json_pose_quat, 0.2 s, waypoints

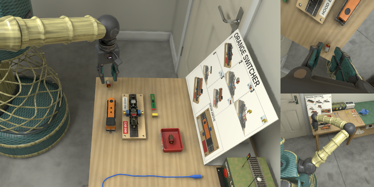R 648 -263 879, 0 0 -100, -88 -48 0, 38. Camera 871 -1079 1715, -7 67 -74, 98 18 7
{"arm": {"position": [0.648, -0.263, 0.879], "rotation": [0.000, 0.861, -0.509, -0.002], "gripper": 0.038}}

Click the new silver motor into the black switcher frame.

{"arm": {"position": [0.647, -0.264, 0.872], "rotation": [0.000, 0.859, -0.512, -0.002], "gripper": 0.031}}
